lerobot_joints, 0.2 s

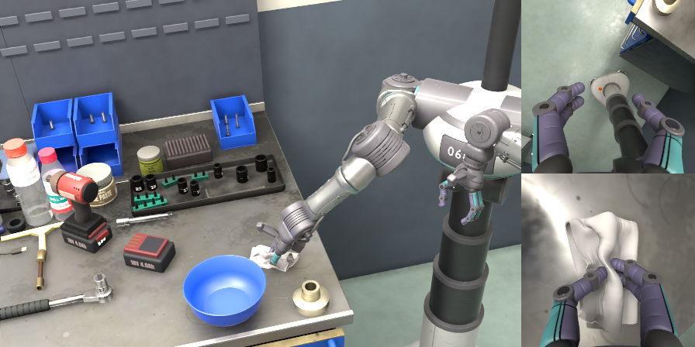R joints 100 -18 -40 89 -146 27 -44, 341 -334 13, -8 -47 -88, -94 -25 22, 2, tips 0 -5 93, 8 7 95, -8 9 96. L joints 100 26 107 125 96 96 -10, 259 30 232, 23 -13 -97, -35 -94 5, 45, tips 0 29 96, 8 -27 97, -8 -28 97. Torso joints 416. Camera 1176 256 985, -66 -48 -58, -55 83 -7
{"right_j1.pos": 100.0, "right_j2.pos": -17.7, "right_j3.pos": -39.9, "right_j4.pos": 88.6, "right_j5.pos": -146.5, "right_j6.pos": 27.3, "right_j7.pos": -43.6, "right_grip.pos": 2, "right_thumb_x.pos": 0.0, "right_thumb_y.pos": -5.4, "right_thumb_z.pos": 93.4, "right_index_x.pos": 7.6, "right_index_y.pos": 7.2, "right_index_z.pos": 95.5, "right_middle_x.pos": -7.6, "right_middle_y.pos": 8.6, "right_middle_z.pos": 95.8, "left_j1.pos": 100.3, "left_j2.pos": 26.2, "left_j3.pos": 106.5, "left_j4.pos": 124.7, "left_j5.pos": 95.5, "left_j6.pos": 96.4, "left_j7.pos": -10.5, "left_grip.pos": 54, "left_thumb_x.pos": 0.0, "left_thumb_y.pos": 28.9, "left_thumb_z.pos": 95.7, "left_index_x.pos": 7.6, "left_index_y.pos": -27.2, "left_index_z.pos": 96.8, "left_middle_x.pos": -7.6, "left_middle_y.pos": -28.2, "left_middle_z.pos": 96.7, "t1.pos": 415.7}

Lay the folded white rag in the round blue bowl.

{"right_j1.pos": 99.5, "right_j2.pos": -17.9, "right_j3.pos": -40.3, "right_j4.pos": 88.1, "right_j5.pos": -146.7, "right_j6.pos": 28.0, "right_j7.pos": -43.3, "right_grip.pos": 0, "right_thumb_x.pos": 0.0, "right_thumb_y.pos": 5.4, "right_thumb_z.pos": 87.8, "right_index_x.pos": 7.6, "right_index_y.pos": -3.8, "right_index_z.pos": 90.4, "right_middle_x.pos": -7.6, "right_middle_y.pos": -3.5, "right_middle_z.pos": 90.6, "left_j1.pos": 100.3, "left_j2.pos": 26.2, "left_j3.pos": 106.5, "left_j4.pos": 124.7, "left_j5.pos": 95.5, "left_j6.pos": 96.4, "left_j7.pos": -10.5, "left_grip.pos": 55, "left_thumb_x.pos": 0.0, "left_thumb_y.pos": 28.9, "left_thumb_z.pos": 95.6, "left_index_x.pos": 7.6, "left_index_y.pos": -27.5, "left_index_z.pos": 96.8, "left_middle_x.pos": -7.6, "left_middle_y.pos": -28.5, "left_middle_z.pos": 96.7, "t1.pos": 415.6}
